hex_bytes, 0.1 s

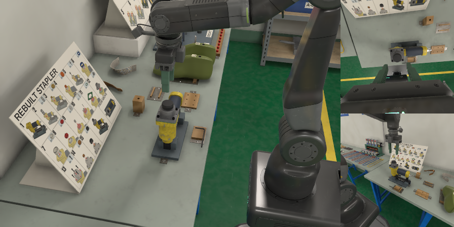R -3 601 899, 0 100 0, 21 0 98, 52. Base. Camera 1673, 0 62 78, 100 -1 0

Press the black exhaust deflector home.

7FF7F47F880080080087F800800800
